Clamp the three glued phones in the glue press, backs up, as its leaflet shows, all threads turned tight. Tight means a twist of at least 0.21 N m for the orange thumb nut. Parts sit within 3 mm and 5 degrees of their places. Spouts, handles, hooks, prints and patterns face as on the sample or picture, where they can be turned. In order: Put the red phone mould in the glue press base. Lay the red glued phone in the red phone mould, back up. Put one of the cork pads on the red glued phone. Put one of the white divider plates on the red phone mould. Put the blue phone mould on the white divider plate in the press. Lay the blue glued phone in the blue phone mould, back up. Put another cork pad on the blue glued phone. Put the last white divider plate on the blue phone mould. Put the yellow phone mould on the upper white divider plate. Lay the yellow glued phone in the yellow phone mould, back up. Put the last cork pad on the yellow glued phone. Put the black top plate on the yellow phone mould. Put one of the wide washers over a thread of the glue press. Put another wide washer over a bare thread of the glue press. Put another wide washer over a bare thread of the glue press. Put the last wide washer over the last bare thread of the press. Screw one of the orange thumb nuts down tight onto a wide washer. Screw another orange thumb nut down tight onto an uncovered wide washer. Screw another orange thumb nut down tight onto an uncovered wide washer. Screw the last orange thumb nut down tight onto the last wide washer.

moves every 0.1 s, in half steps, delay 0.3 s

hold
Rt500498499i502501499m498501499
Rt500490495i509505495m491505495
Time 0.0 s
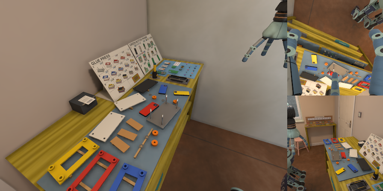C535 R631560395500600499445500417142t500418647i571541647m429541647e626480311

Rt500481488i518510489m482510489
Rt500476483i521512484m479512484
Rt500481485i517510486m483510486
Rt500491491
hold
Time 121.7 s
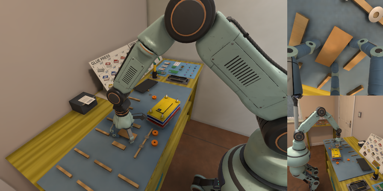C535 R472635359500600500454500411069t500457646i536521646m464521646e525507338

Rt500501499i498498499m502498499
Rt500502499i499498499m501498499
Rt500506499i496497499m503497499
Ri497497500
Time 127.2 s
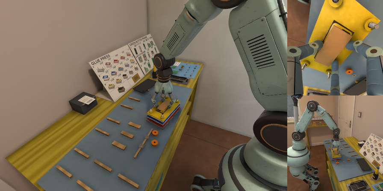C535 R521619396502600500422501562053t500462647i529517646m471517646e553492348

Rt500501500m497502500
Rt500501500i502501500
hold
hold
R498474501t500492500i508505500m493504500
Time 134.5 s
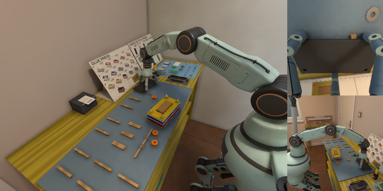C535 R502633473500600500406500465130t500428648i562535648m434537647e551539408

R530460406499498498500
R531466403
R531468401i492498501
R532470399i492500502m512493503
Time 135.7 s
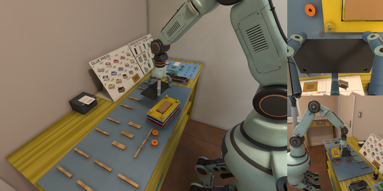C535 R520608415500600500407500464128t500429648i561533649m434537647e570488368

R520514433
R514526458i491501501m511493503
R507530481
R502520492498498500500
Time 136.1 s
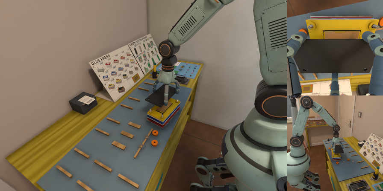C535 R526606397499600501407500464128t500429648i561533648m434537647e576483360

Ri493497501m513494503
hold
hold
R498500501m512494503
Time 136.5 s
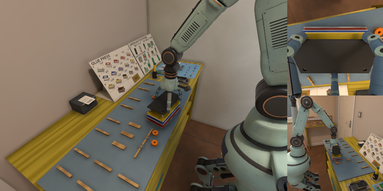C535 R528612391500600500407500463128t500429648i560534648m433537647e575484359

R498504501
R498506500499500498500
R500506500i492499501
R500506500500500500500
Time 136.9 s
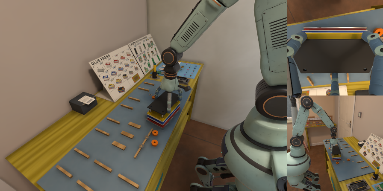C535 R528612391500600500407500463128t500429648i561532648m434537647e575484360

R502508500
R500510500m512493503
R500510500
R500510500
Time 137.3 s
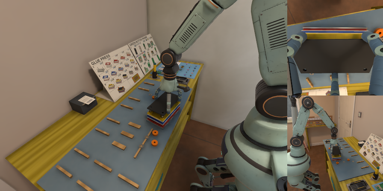C535 R528614391501600499407500463128t500429648i560532648m434537647e573485361

R500510500
R500510500i492500502
R500510500
R500510500i492500501
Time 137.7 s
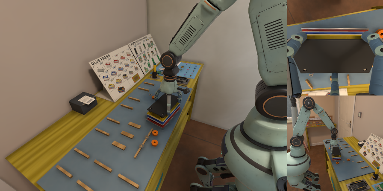C535 R528616391501600499407501463128t500429648i560532648m434537647e572485362

R500510500
R500506500
R500502500m512493503
R500500500
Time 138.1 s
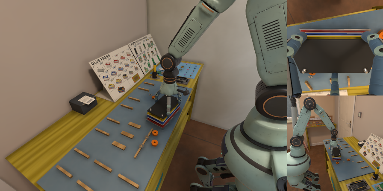C535 R528618391501600499407500463128t500429648i560533649m434537647e570486363

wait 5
Rm511493503
Rt500502501i496501502m509495503
Rt500497500i502504500m503499502
Rt500492499i506506499m498502500
Ri508507498m496504499
Ri508506498
Rt500496499
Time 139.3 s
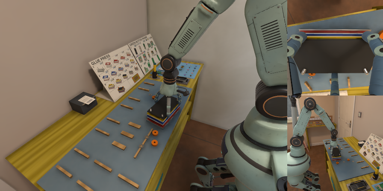C535 R528619391501600499407500463131t500427648i562534649m433537647e570487363

Rm499501500
hold
R500494500t500506500i494496500m507496500
R500476500t500513500i490494500m511493500
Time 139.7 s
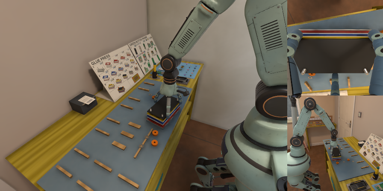C535 R528619391501600499407500463142t500420647i570541647m430541646e570487363

R500456508500502500500t500512500i490494500m510494500
R500452537500508500500t500509500i491495500m510494500
R497458567500514500500t500506500i491495500m510494500
R496470587500522500500t500505500i491495500m510494500
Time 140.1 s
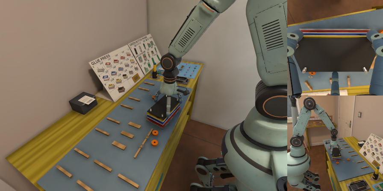C535 R527617391501600499407500463134t500425647i565537647m435537647e572486362

R496480596500528500500t500505500i491495500m510494500
R498490598502530500500t500506500i491495500m510494500
R496502596502528500500t500507500i490494500m510494500
R496524587502524500500t500508500i490494500m510494498
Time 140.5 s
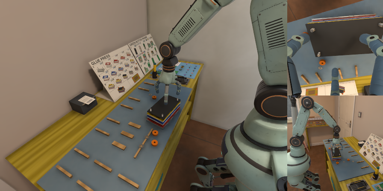C535 R527608404500600499404500473109t500435647i553531647m448530647e574485363

R497548573502518500500t500509500i490494497m510494494
R499572547t500509500i490494492m510494490
R500584518t500509500i490494488m511494488
R500576502t500511495i490494489m510495492
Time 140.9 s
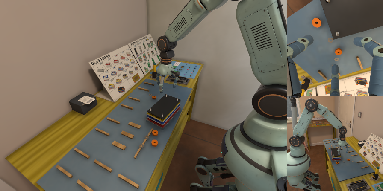C535 R526608424500600499400500493086t500443647i542525647m459523646e570491374

R500564498t500512491i491495493m510495496
R500550500t500512488i492495496m503499498
R500536500t500512490i498499499m504498499
R500518500t500509494i496498499
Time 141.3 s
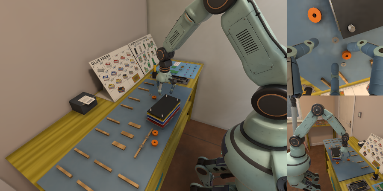C535 R526624431500600499400500497057t500455646i529517636m473516634e563499384

Rt500507498i498499500
Rt500505499m501499500
Rt500495503i498499499m503498499
Rt500492502i499500500m500499500
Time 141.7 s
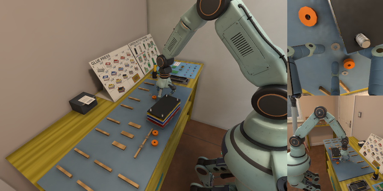C535 R526633430500600500400500497038t500471633i523513633m478513633e560503387

R500502500t500502499
R500506500t500507498
R500510500t500507498
R500510500
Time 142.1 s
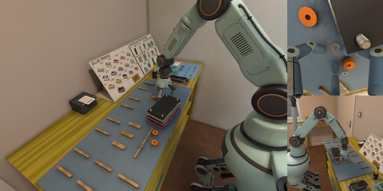C535 R526632430500600500400500497036t500469635i521512632m480512632e561503387

R500510500
R500510498
R500512498
R500512498
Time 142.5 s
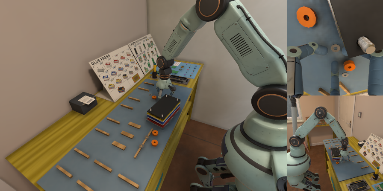C535 R526634430500600500400500497032t500476633i520512632m479511632e560504388

R500510500
R500510500
R500510500
R500508500
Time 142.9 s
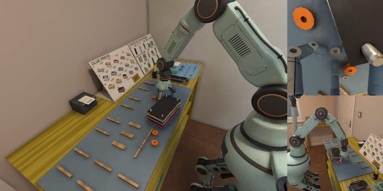C535 R526637430500600500400500497032t500476633i520512632m479511632e559505388

hold
R500504500
R500504500
R500504500
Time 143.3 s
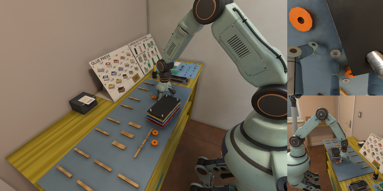C535 R526639430500600500400500497032t500476633i520512632m479511632e558507389

R500504500
R500500500
hold
hold
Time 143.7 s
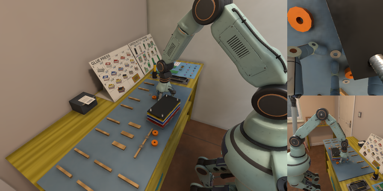C535 R526639430500600500400500497032t500476632i520512632m479511632e558507390

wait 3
Ri499499500m501500500
Rt500504500i496497500m504498500
hold
Rt500504500i496497500m504498500
Rt500504500i496498500m504498500
Ri496498500m504498500
Rt500504500i496498500m504498500
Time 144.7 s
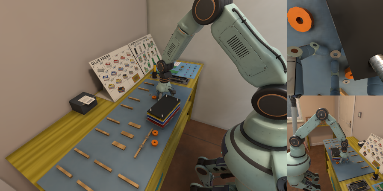C535 R526639430500600500400500497025t500479632i517510632m482510632e558507389

Rt500504500i496497500m504498500
Rt500504500i496497500m504498500
Rt500500499i498499499m502499499
Rt500502497i496497496m505497496
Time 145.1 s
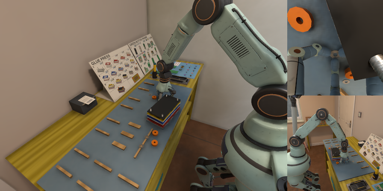C535 R526639430500600500400500497017t500483632i514508633m486508632e558507389

Rt500503497i495497496
hold
hold
R500480500
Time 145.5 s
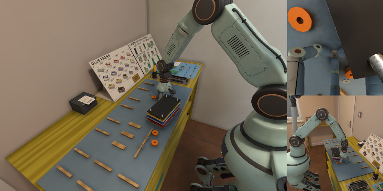C535 R526639430500600500400500497015t500483633i513507633m487507633e558507389

R500456500t500503498
R501432496
R503414488
R504406474500500498500
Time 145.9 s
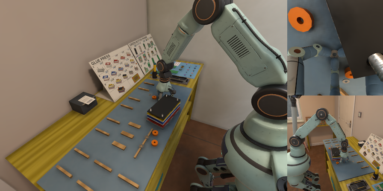C535 R526638430500600500400500497016t500483632i513507633m487507633e559506389

R508410459
R508428448
R508452447
R507488461
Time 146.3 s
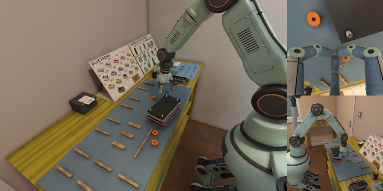C535 R527620427500600501400500497016t500483632i513507633m487507633e565496380

R504512474
R502514490
R501506496
hold
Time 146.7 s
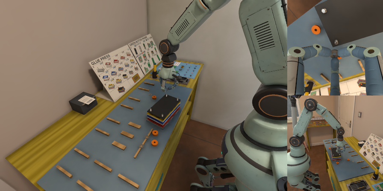C535 R529611416500600501400500497016t500483632i513507633m487507633e571488370

hold
R500502502
R500506502
R498508500
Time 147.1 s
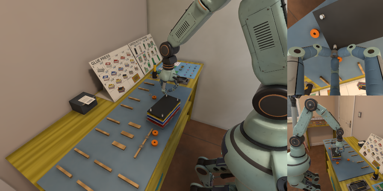C535 R529612415500600500400500497016t500483632i513507633m487507633e571489370

R499510498
R499510498
R500510500
R500510502
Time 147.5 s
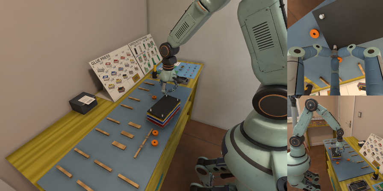C535 R529613416500600500400500497016t500483632i513507633m487507633e570489371

R500510500
R500510500
R500508500
R500504500
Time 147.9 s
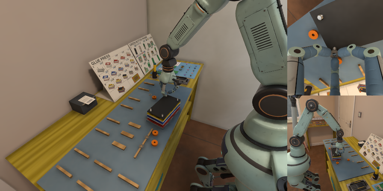C535 R529615415500600500400500497016t500483632i513507633m487507633e569490372

R500502500
R500504500
hold
R500502500
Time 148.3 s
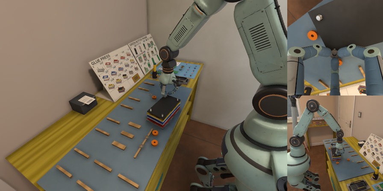C535 R529617415500600500400500497016t500483632i513507633m487507633e569491372

R500502500
R500504500
R500506500
R500508500
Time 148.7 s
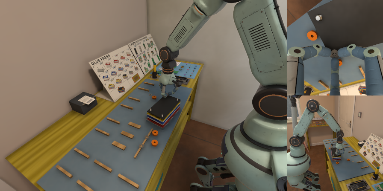C535 R529617415500600500400500497016t500483632i513507633m487507633e568491373

R500508500
R500508500
hold
hold
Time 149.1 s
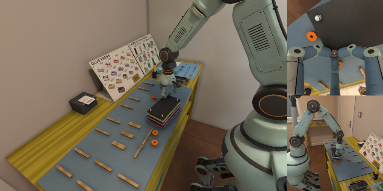C535 R529619415500600500400500497016t500483632i513507633m487507633e568491373

hold
Rt500501499i498499498m503499498
Rt500501500i499500500m501500500
Rt500498500i502501500m498501500
Rt500495500i504502500m496502500
